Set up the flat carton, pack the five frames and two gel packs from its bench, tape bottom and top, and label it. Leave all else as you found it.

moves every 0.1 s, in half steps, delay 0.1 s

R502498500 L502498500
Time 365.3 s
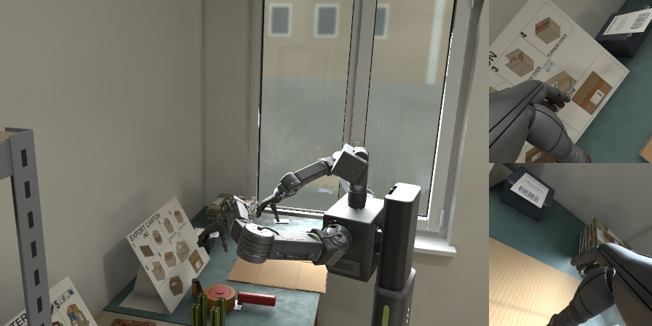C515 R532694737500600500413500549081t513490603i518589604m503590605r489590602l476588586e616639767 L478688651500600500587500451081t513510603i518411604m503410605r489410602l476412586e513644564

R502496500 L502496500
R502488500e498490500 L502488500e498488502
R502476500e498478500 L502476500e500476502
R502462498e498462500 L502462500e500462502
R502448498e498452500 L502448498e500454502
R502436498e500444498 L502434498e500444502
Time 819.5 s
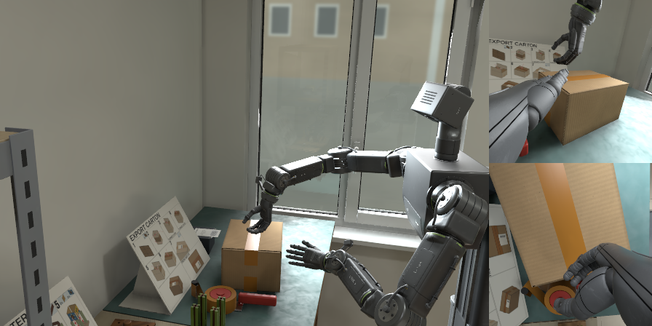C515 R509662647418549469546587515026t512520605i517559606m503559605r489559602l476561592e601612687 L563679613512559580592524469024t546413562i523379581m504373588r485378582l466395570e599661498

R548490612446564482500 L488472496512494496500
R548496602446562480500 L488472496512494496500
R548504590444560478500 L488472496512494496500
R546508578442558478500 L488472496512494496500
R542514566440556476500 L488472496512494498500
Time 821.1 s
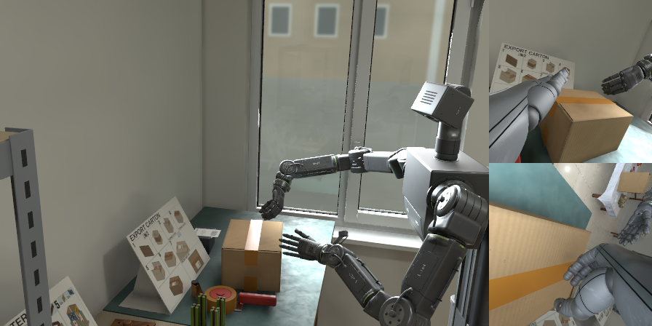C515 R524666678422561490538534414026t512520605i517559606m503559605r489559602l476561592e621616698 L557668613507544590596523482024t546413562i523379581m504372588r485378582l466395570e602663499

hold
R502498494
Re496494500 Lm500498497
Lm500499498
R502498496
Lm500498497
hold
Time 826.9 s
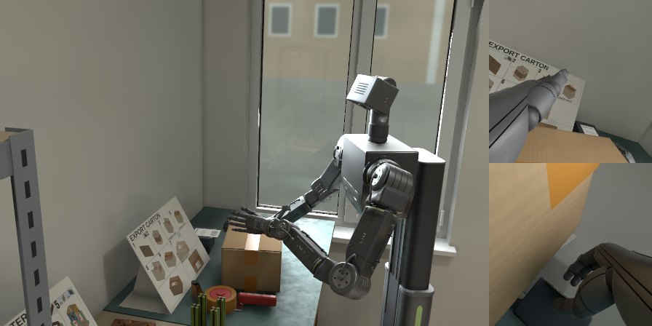C515 R489705718416549477453413487026t512520605i517559606m503559605r489559602l476561592e593657730 L512661652489532594598519505025t546413562i523379581m504371586r485378582l466395570e580666550

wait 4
R502496496 L502498496
R500496496
hold
L502498496
hold
hold
R492498502
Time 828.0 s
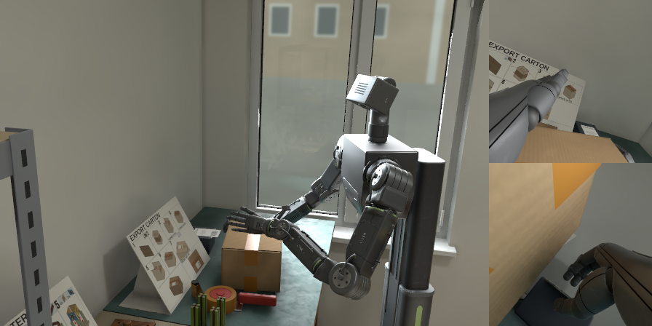C515 R489705718416549477452413488026t512520605i517559606m503559605r489559602l476561592e592657730 L512661652489532594598519505025t546413562i523379581m504371586r485378582l466395570e580666550

R482496506502500498500
R470496510
R464496510502498498500
R462498508
R464498506
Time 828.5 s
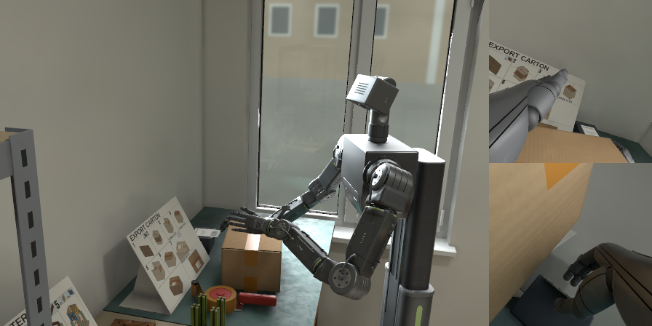C515 R484705719417550477452413487026t512520605i517559606m503559605r489559602l476561592e587657728 L512661652489532594598519505025t546413562i523379581m504371586r485378582l466395570e580666550

R470498504
R476498502
hold
hold
hold
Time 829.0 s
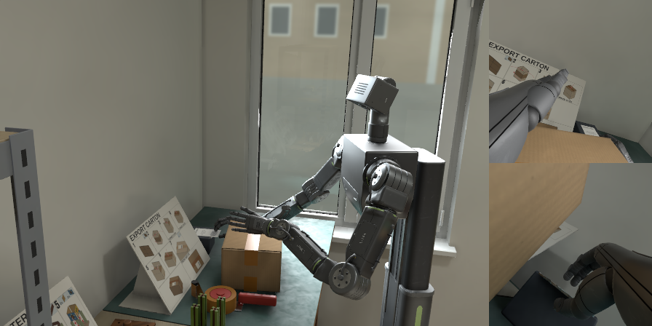C515 R479705720417550476452413487026t512520605i517559606m503559605r489559602l476561592e582657726 L512661652489532594598519505025t546413562i523379581m504371586r485378582l466395570e580666550

hold
Rt500504500i500496500m500497500r500497500l500497500
Rt500506500i500494500m500495500r500494500l500495500
Ri500494500m500495500l500495500
Rt500506500i500494500m500495500r500494500l501495500
Rt500505500i500494500m500495500r500494500l501495500
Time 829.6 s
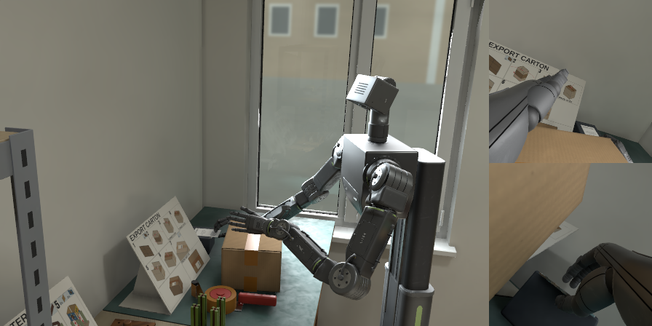C515 R479705720417550477452414487016t513525605i517553606m503554605r489553602l476556592e581657726 L512661652489532594598519505025t546413562i523379581m504371586r485378582l466395570e580666550

Rt500505500i500494500m500495500r500494500l500495500
Rt500505500i500493500m500494500r500494500l500495500
Rt500505500i500493500m500494500r500494500l500495500
Rt500506500m500494500r500495500l500495500
Rt500504500m500498500r500495499l500494500
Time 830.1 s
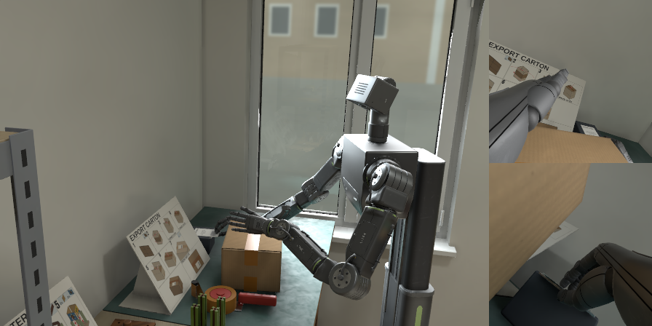C515 R479705720417550477452414487002t513531605i518545606m503546606r489545603l477549592e581657726 L512661652489532594598519505025t546413562i523379581m504371586r485378582l466395570e580666550

Rt501508497i500495498m500499499r500495499l500493500
Rt501514494i499493497m500499498
R502496498t502517492i499492496m500497497r501498499
R510492498r501497499
R520486496t502517493i500491496m500497499l500499500
